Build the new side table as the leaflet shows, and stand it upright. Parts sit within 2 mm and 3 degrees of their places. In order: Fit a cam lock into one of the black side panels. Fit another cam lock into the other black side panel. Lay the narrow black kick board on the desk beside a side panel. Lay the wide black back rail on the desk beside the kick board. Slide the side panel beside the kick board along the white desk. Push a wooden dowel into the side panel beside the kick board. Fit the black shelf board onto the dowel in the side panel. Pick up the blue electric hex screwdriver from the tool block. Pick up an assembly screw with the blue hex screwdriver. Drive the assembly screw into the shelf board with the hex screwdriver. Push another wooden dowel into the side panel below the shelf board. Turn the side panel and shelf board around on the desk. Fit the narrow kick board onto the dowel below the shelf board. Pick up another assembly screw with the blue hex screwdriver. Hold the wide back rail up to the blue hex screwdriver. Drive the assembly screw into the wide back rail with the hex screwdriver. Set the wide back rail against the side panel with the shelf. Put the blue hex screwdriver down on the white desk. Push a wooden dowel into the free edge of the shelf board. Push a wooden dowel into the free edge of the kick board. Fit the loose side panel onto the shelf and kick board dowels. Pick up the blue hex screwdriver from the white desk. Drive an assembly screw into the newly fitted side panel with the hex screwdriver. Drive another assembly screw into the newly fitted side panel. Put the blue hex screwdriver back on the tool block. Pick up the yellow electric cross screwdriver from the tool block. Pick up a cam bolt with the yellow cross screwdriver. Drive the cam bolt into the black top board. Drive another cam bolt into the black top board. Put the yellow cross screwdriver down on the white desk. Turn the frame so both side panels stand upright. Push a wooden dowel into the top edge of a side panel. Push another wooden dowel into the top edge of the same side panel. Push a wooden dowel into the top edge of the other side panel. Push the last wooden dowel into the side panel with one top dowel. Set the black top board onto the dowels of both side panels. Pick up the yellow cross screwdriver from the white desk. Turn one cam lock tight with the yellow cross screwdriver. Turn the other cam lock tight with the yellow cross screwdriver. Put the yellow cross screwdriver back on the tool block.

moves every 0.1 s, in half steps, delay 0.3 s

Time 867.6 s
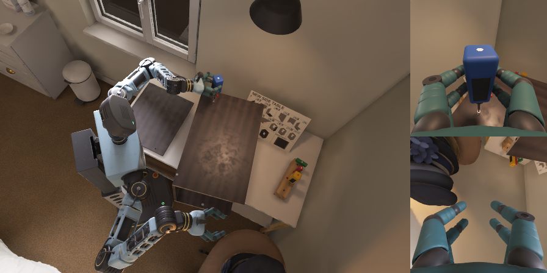C566 R534760269587550498503500600040t518472631i519528631m481529631r481472631e436780240 L537776436593525525526501403034t518526631i519475629m481476630r481527631e450803476

L500508503i502552459m502551459r501445458
Li502552459m502551459r501445458
Li502552459m502551459r501445458
Li502552459m502551459r501445458
Li502552460m502551459r501445458
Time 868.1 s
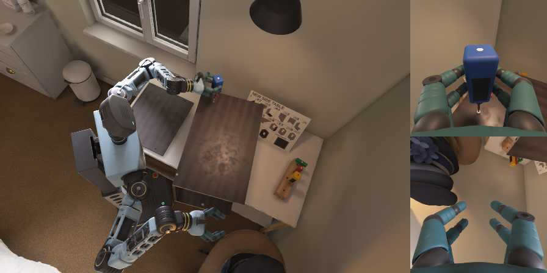C566 R534760269587550498503500600040t518472631i519528631m481529631r481472631e436780240 L537777436593525525526501403034t518526631i519475629m481476630r481527631e450803476

Li502552459m502551459r501445458
Lt500461479i502552460m502551460r501445458
L497508503i502552460m502551460r501445458
Li502552460m502551460r501445458
Li502552460m502551460r501445458
